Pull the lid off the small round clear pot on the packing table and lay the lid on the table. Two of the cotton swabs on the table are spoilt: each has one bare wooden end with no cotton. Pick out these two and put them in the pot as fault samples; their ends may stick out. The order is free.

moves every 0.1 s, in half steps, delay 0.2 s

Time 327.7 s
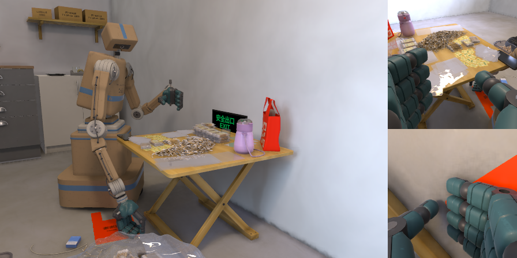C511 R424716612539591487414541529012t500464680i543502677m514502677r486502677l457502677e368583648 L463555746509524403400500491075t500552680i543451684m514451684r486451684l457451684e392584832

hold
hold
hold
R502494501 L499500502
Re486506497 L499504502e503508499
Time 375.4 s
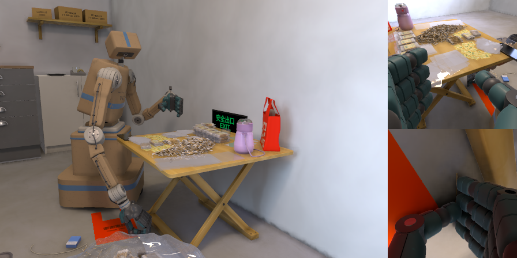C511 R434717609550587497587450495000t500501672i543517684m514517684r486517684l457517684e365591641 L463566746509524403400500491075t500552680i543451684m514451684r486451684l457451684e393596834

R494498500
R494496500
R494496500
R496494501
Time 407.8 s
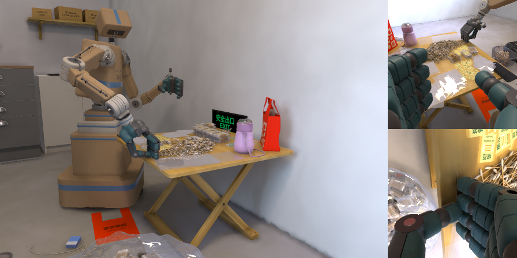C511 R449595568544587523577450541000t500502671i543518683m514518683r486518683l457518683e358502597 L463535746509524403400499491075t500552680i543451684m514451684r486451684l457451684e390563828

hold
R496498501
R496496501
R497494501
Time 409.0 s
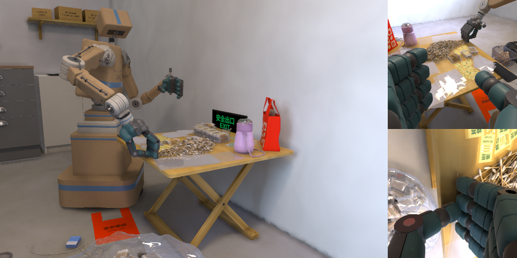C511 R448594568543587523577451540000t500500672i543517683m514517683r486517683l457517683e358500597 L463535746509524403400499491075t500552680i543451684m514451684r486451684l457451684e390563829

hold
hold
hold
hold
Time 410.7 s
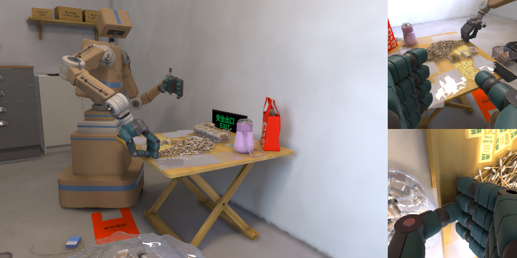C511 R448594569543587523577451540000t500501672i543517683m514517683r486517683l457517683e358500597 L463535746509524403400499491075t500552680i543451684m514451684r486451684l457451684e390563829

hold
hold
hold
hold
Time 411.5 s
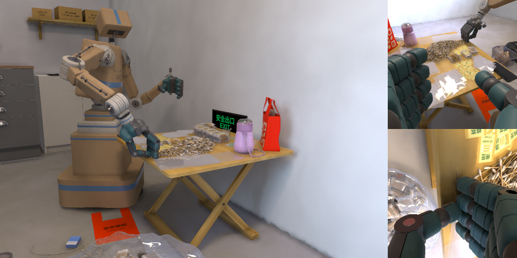C511 R448594569543587523577451540000t500501672i543517683m514517683r486517683l457517683e358500597 L463535746509524403400499491075t500552680i543451684m514451684r486451684l457451684e390563829

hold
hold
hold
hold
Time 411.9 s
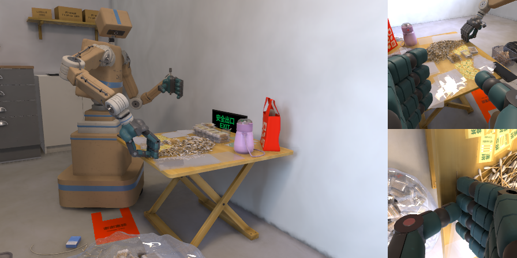C511 R448594569543587523577451540000t500501672i543517683m514517683r486517683l457517683e358500597 L463535746509524403400499491075t500552680i543451684m514451684r486451684l457451684e390563829

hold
Rt500506497
Rt500505497
Rt500505497
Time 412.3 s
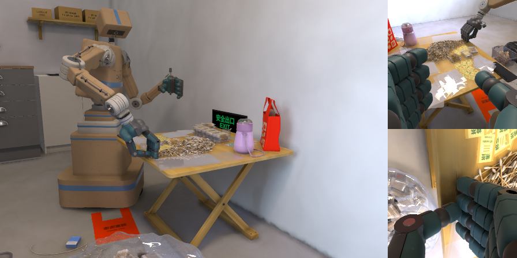C511 R448594569543587523577451540000t500501672i543517683m514517683r486517683l457517683e358500597 L463535746509524403400499491075t500552680i543451684m514451684r486451684l457451684e390563829

Rt500505497
hold
hold
hold
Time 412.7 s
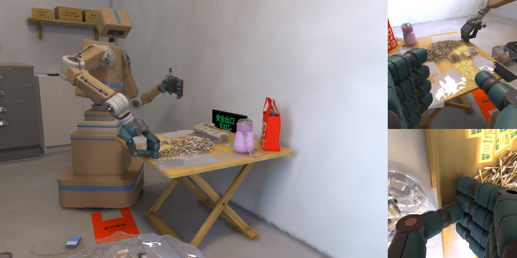C511 R448594569543587523577451540000t500505670i543518684m514518684r486518684l457518684e358500597 L463535746509524403400499491075t500552680i543451684m514451684r486451684l457451684e390563829

hold
hold
hold
hold
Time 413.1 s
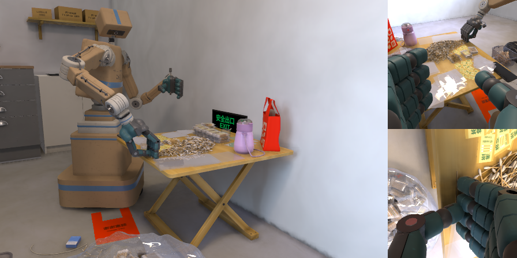C511 R448594569543587523577451540000t500505669i543518684m514518684r486518684l457518684e358500597 L463535746509524403400499491075t500552680i543451684m514451684r486451684l457451684e390563829

hold
hold
R498494499
R500494494497502503500
R504492489495502507500
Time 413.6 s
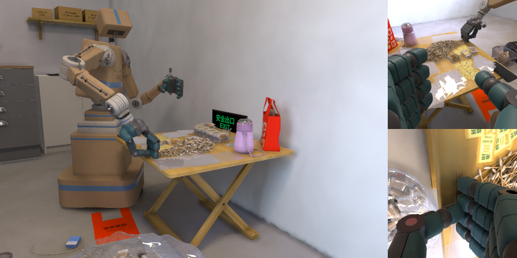C511 R448594568543587523577451540000t500505669i543518684m514518684r486518684l457518684e358500597 L463535746509524403400499491075t500552680i543451684m514451684r486451684l457451684e390563829

R507490486495502509500
R506490483495502509500
R506490483495502509500
R505490487495502507500
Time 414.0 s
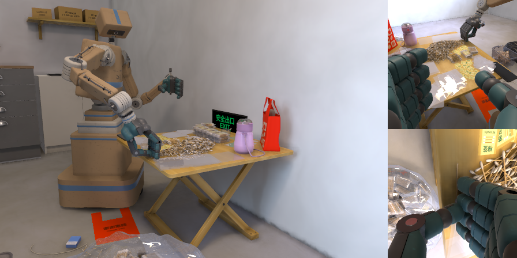C511 R450593565539590520580456540000t500505669i543518684m514518684r486518684l457518684e361501597 L463535746509524403400499491075t500552680i543451684m514451684r486451684l457451684e390563829

R502492494
R499494497497500501500
hold
hold
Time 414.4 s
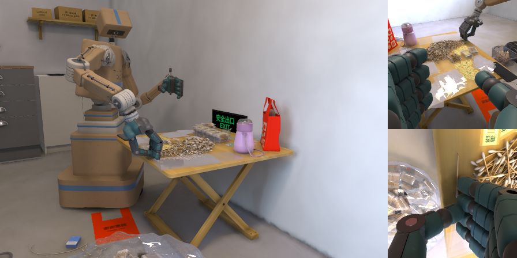C511 R451592563535592518582460541000t500505669i543518684m514518684r486518684l457518684e364502597 L463535746509524403400499491075t500552680i543451684m514451684r486451684l457451684e390563829

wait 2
Rt500496503i500502500m500502500r500502500l500502500
Rt500494504
hold
Rt500494504i500502500m500502500r500502500l500502500
hold
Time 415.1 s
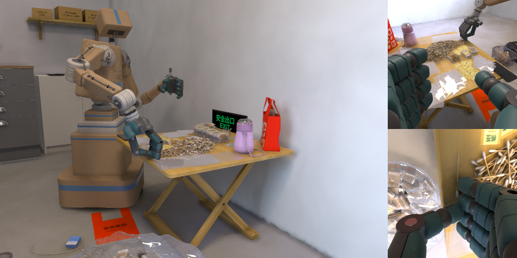C511 R451592563535592517582461541000t500503671i543520684m514520684r486520684l457520684e364502597 L463535746509524403400499491075t500552680i543451684m514451684r486451684l457451684e390563829

hold
Ri500502500m500502500r500502500l500502500
Rt500498501
hold
Ri500502500m500502500r500502500l500502500
hold
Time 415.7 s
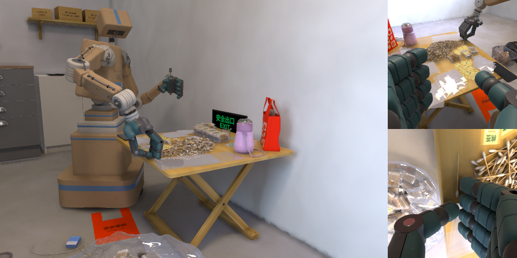C511 R451592563535592517582461541000t500497675i543523684m514523684r486523684l457523684e364502597 L463535746509524403400499491075t500552680i543451684m514451684r486451684l457451684e390563829

hold
Rt500505497i500502499m500502499r500502499l500502499
hold
Ri500502500m500502500r500502500l500502500
Ri500503500m500503500r500503500l500503500
Ri500503500m500503500r500503500l500503500
Ri500503500m500503500r500503500l500503500
Ri500502500m500502500r500502500l500502500
hold
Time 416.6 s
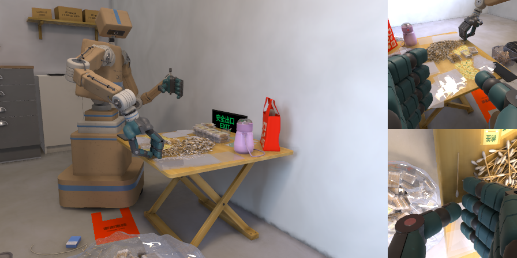C511 R451592563535592517582461541001t500501672i543528683m514528683r486528683l457528683e364502597 L463535746509524403400499491075t500552680i543451684m514451684r486451684l457451684e390563829

hold
R493496508
R490496516503502499500
R487496519
R488498517501500498500
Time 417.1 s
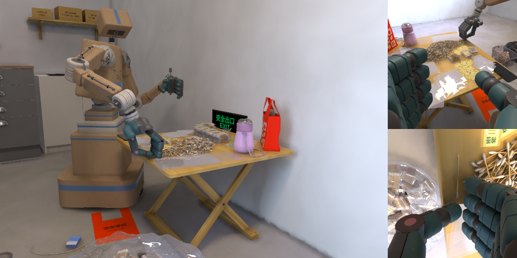C511 R450593564536592518583460540002t500501672i543529683m514529683r486529683l457529683e363501597 L463535746509524403400499491075t500552680i543451684m514451684r486451684l457451684e390563829

R488500515
R491502514
R493500514
R493498513
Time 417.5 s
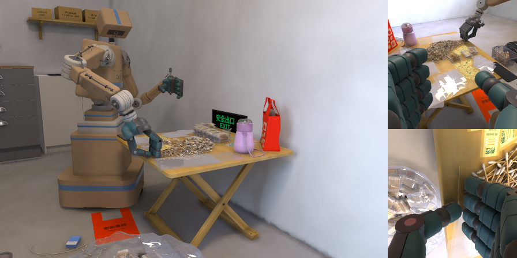C511 R448593567536592518582460540002t500501672i543529683m514529683r486529683l457529683e360499597 L463535746509524403400499491075t500552680i543451684m514451684r486451684l457451684e390563829

R493496514
R493494513
R495494509
hold
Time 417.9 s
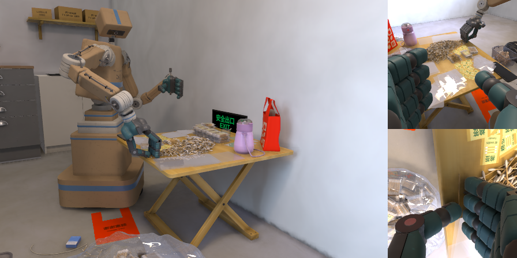C511 R447594570536591518582460540002t500501672i543529683m514529683r486529683l457529683e358498597 L463535746509524403400499491075t500552680i543451684m514451684r486451684l457451684e390563829

hold
hold
hold
hold
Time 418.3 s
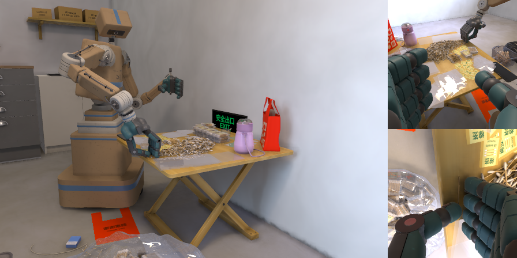C511 R447594570536591518582460540002t500501672i543529683m514529683r486529683l457529683e358497597 L463535746509524403400499491075t500552680i543451684m514451684r486451684l457451684e390563829

hold
hold
hold
hold
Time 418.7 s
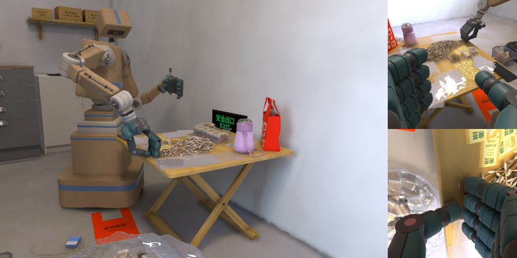C511 R447594570536591518582460540002t500501672i543529683m514529683r486529683l457529683e358497597 L463535746509524403400499491075t500552680i543451684m514451684r486451684l457451684e390563829

hold
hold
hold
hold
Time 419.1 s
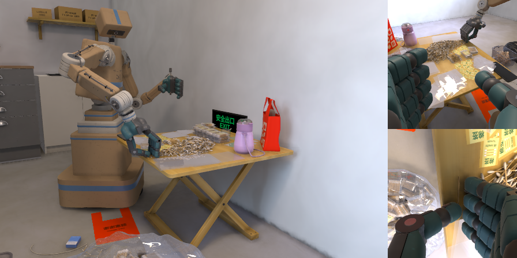C511 R447594570536591518582460540002t500501672i543529683m514529683r486529683l457529683e358497597 L463535746509524403400499491075t500552680i543451684m514451684r486451684l457451684e390563829

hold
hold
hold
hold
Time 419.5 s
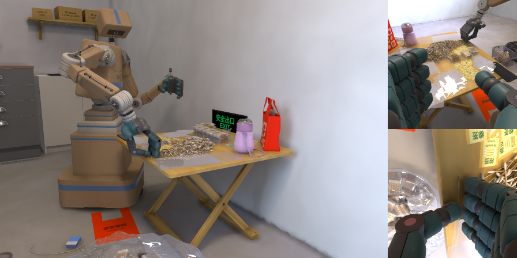C511 R447594570536591518582460540002t500501672i543529683m514529683r486529683l457529683e358497597 L463535746509524403400499491075t500552680i543451684m514451684r486451684l457451684e390563829

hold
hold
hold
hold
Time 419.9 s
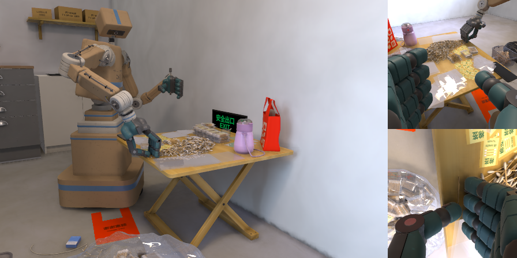C511 R447594570536591518582460540002t500501672i543529683m514529683r486529683l457529683e358497597 L463535746509524403400499491075t500552680i543451684m514451684r486451684l457451684e390563829

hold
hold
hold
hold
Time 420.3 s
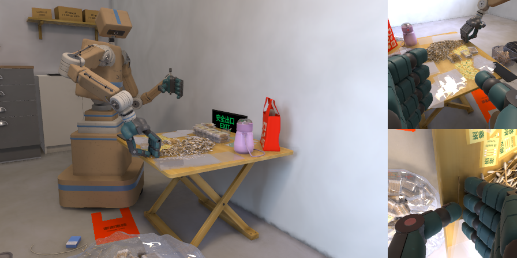C511 R447594570536591518582460540002t500501672i543529683m514529683r486529683l457529683e358497597 L463535746509524403400499491075t500552680i543451684m514451684r486451684l457451684e390563829

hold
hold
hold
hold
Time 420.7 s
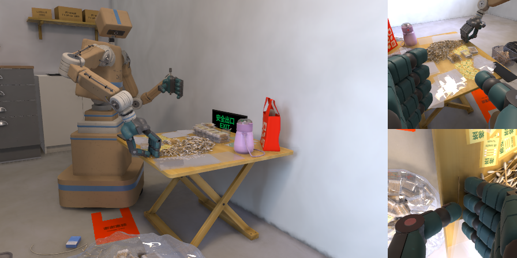C511 R447594570536591518582460540002t500501672i543529683m514529683r486529683l457529683e358497597 L463535746509524403400499491075t500552680i543451684m514451684r486451684l457451684e390563829

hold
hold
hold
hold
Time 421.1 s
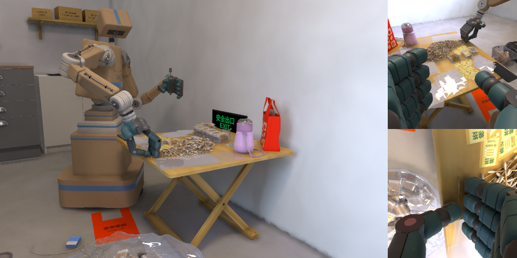C511 R447594570536591518582460540002t500501672i543529683m514529683r486529683l457529683e358497597 L463535746509524403400499491075t500552680i543451684m514451684r486451684l457451684e390563829

R500496500
R502496501
R499498502
R497500501
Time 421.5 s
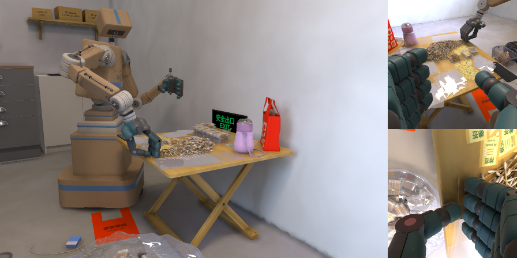C511 R447594570536591518582460540002t500501672i543529683m514529683r486529683l457529683e358497597 L463535746509524403400499491075t500552680i543451684m514451684r486451684l457451684e390563829

hold
Rt500499501
Rt500498502
Rt500497502
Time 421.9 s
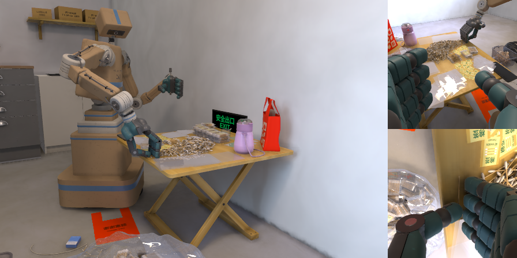C511 R447595570536592518582460540001t500503671i543529683m514529683r486529683l457529683e358498597 L463535746509524403400499491075t500552680i543451684m514451684r486451684l457451684e390563829

Rt500496503i500498501m500498501r500498501l500498501
hold
Rt500495503
Rt500495503i500497500m500497500r500497500l500497500
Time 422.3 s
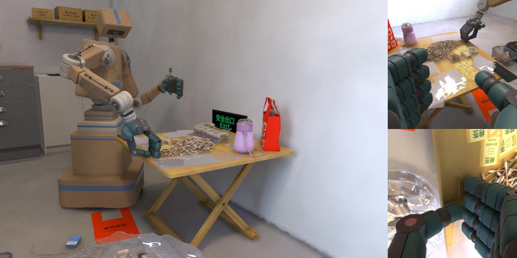C511 R447594570536591518582460540000t500502672i543529684m514529684r486529684l457529684e358498597 L463535746509524403400499491075t500552680i543451684m514451684r486451684l457451684e390563829

Ri500497500m500497500r500497500l500497500
Rt500495503i500497500m500497500r500497500l500497500
Ri500497500m500497500r500497500l500497500
Ri500496499m500496499r500496499l500496499
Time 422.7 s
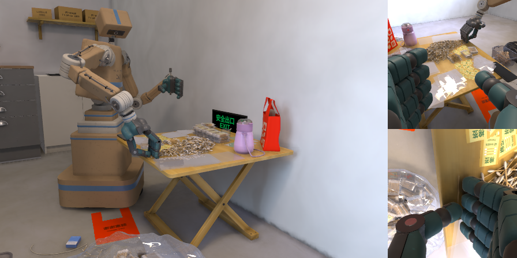C511 R447594570536591518582460540000t500502672i543525684m514525684r486525684l457525684e358498597 L463535746509524403400499491075t500552680i543451684m514451684r486451684l457451684e390563828

hold
hold
hold
hold
